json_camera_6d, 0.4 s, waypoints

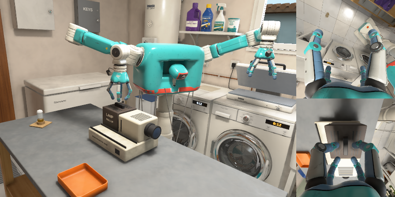R -136 -5 1025, -5 96 29, 100 5 3, 46, tips 0 -30 123, 29 0 123, 0 29 123, -29 0 123. L 551 -119 1053, -5 96 29, -90 8 -43, 126, tips 0 73 123, 73 0 123, 0 -73 123, -73 0 123. Base. Camera 499, 5 -96 -29
{"right": {"position": [-0.136, -0.005, 1.025], "rotation": [-0.018, -0.291, 0.956, 0.998, 0.047, 0.033], "gripper": 0.046, "thumb": [0.000, -0.030, 0.123], "index": [0.029, 0.000, 0.123], "middle": [0.000, 0.029, 0.123], "ring": [-0.029, 0.000, 0.123]}, "left": {"position": [0.551, -0.119, 1.053], "rotation": [0.432, 0.280, -0.857, -0.901, 0.083, -0.427], "gripper": 0.126, "thumb": [0.000, 0.073, 0.123], "index": [0.073, 0.000, 0.123], "middle": [0.000, -0.073, 0.123], "ring": [-0.073, 0.000, 0.123]}, "base": [0.000, 0.000, 0.000]}

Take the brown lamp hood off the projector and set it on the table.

{"right": {"position": [-0.138, 0.025, 1.036], "rotation": [-0.019, -0.293, 0.956, 0.998, 0.047, 0.034], "gripper": 0.046, "thumb": [0.000, -0.031, 0.123], "index": [0.030, 0.000, 0.123], "middle": [0.000, 0.030, 0.123], "ring": [-0.030, 0.000, 0.123]}, "left": {"position": [0.551, -0.119, 1.053], "rotation": [0.432, 0.280, -0.857, -0.901, 0.083, -0.427], "gripper": 0.126, "thumb": [0.000, 0.073, 0.123], "index": [0.073, 0.000, 0.123], "middle": [0.000, -0.073, 0.123], "ring": [-0.073, 0.000, 0.123]}, "base": [0.000, 0.000, 0.000]}
